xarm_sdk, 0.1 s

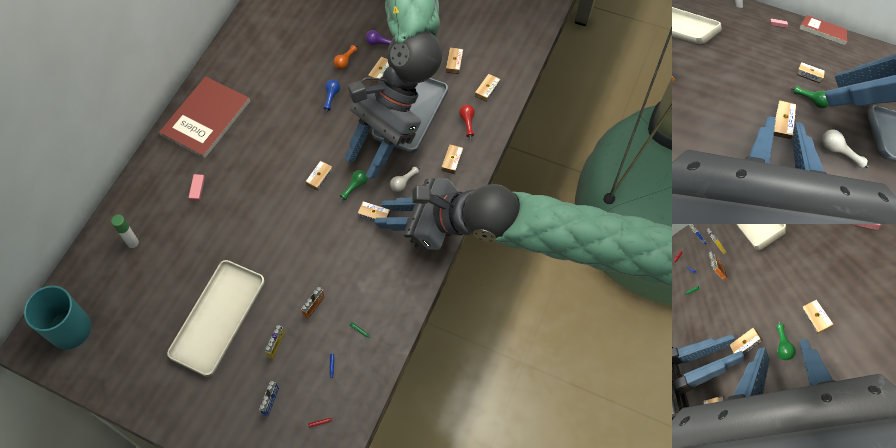R 574 -648 828, 62 -23 -75, -42 -90 -7, 42. L 641 -580 799, 0 -84 -54, -100 0 0, 24. Camera 1245 -334 2022, -40 -23 -88, -37 93 -8
right.set_servo_cartesian([573.8, -648.3, 828.3, -174.6, -41.4, -28.5])
right.set_gripper_position(323)
left.set_servo_cartesian([640.7, -580.4, 799.4, -179.9, -57.0, -90.2])
left.set_gripper_position(186)

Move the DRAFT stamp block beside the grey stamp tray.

right.set_servo_cartesian([579.7, -642.6, 846.8, -168.2, -30.5, -43.7])
left.set_servo_cartesian([640.8, -579.7, 799.7, -179.9, -57.0, -90.2])
left.set_gripper_position(11)
